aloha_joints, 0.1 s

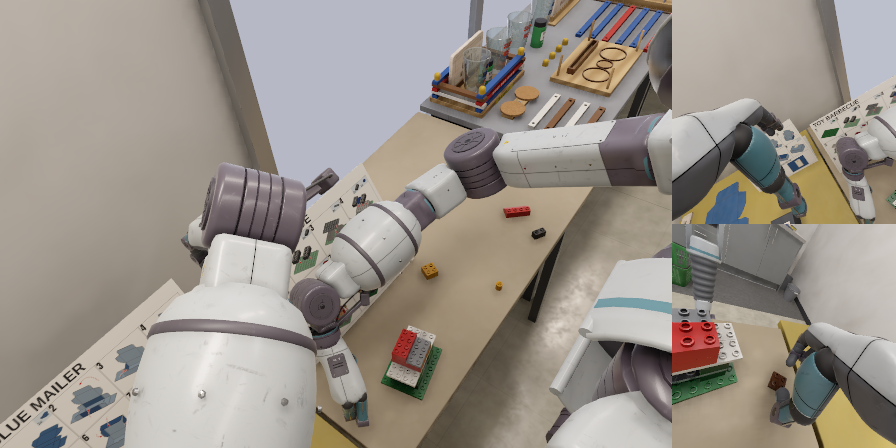R joints 76 5 -93 83 98 -68 -74, 450 249 30, 0 0 -100, -82 58 0, 26, tips 24 26 133, 25 90 135, 8 54 93. L joints 105 80 -66 134 78 -86 53, 520 328 506, 0 0 -100, -100 0 0, 119, tips 22 14 152, 30 -130 154, 6 -130 154. Torso joints 534. Base. Camera 110 517 1052, 50 -46 -74, -76 -64 -12
[1.838, 1.403, -1.150, 2.337, 1.354, -1.493, 0.918, 1.00, 0.022, 0.014, 0.152, 0.030, -0.130, 0.154, 0.006, -0.130, 0.154, 1.325, 0.095, -1.625, 1.442, 1.717, -1.187, -1.299, 0.22, 0.024, 0.026, 0.133, 0.025, 0.090, 0.135, 0.008, 0.054, 0.093, 0.534, 0.000, 0.000, 0.000]

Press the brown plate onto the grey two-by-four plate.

[1.838, 1.402, -1.150, 2.337, 1.354, -1.493, 0.918, 1.00, 0.022, 0.014, 0.152, 0.030, -0.130, 0.154, 0.006, -0.130, 0.154, 1.318, 0.092, -1.627, 1.433, 1.713, -1.184, -1.306, 0.22, 0.024, 0.026, 0.133, 0.025, 0.090, 0.135, 0.008, 0.054, 0.093, 0.534, 0.000, 0.000, 0.000]
